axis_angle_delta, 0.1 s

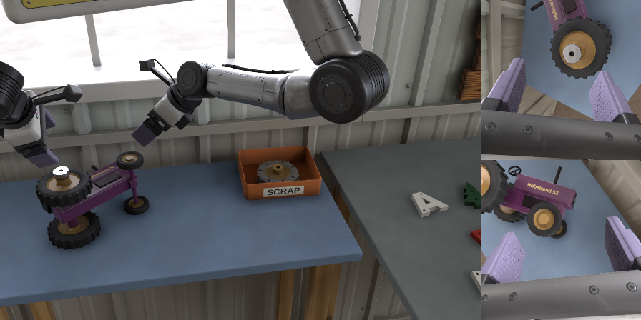R 188 -91 215, 48 50 -72, 72 -69 0, 94. L 155 132 253, 37 -33 -87, -87 19 -45, 76. Base. Camera -746 175 749, 74 -39 -55, -46 -89 0

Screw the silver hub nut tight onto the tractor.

done
